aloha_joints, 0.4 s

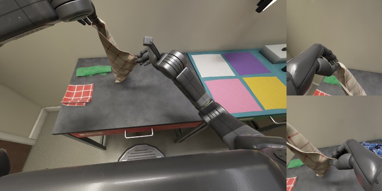R joints 39 20 -37 123 15 -79 87, 499 -17 1070, 33 68 -66, 93 -34 13, 0, tips 15 40 125, 22 52 126, 4 47 126, -12 47 122, -28 49 109. L joints 103 36 -79 114 40 -99 106, 544 133 1230, 55 -13 -82, -74 -54 -41, 0, tips 14 -42 123, 21 -57 125, 4 -57 125, -13 -52 122, -28 -53 110. Torso joints 333. Base. Head -5 56. Camera 71 -6 1411, 54 -5 -84, -9 -100 0
[1.797, 0.632, -1.383, 1.988, 0.691, -1.728, 1.857, 0.00, 0.014, -0.042, 0.123, 0.021, -0.057, 0.125, 0.004, -0.057, 0.125, -0.013, -0.052, 0.122, -0.028, -0.053, 0.110, 0.681, 0.354, -0.650, 2.150, 0.270, -1.386, 1.514, 0.00, 0.015, 0.040, 0.125, 0.022, 0.052, 0.126, 0.004, 0.047, 0.126, -0.012, 0.047, 0.122, -0.028, 0.049, 0.109, 0.333, 0.000, 0.000, 0.000, -0.087, 0.976]

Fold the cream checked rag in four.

[1.697, 0.867, -1.331, 2.080, 0.728, -1.452, 1.758, 0.00, 0.016, -0.050, 0.120, 0.020, -0.050, 0.123, 0.004, -0.053, 0.123, -0.013, -0.052, 0.122, -0.028, -0.053, 0.110, 0.857, 0.423, -0.608, 2.135, 0.453, -1.449, 1.369, 0.00, 0.017, 0.058, 0.119, 0.020, 0.042, 0.122, 0.005, 0.042, 0.123, -0.012, 0.047, 0.122, -0.028, 0.049, 0.109, 0.331, 0.000, 0.000, 0.000, -0.085, 0.976]
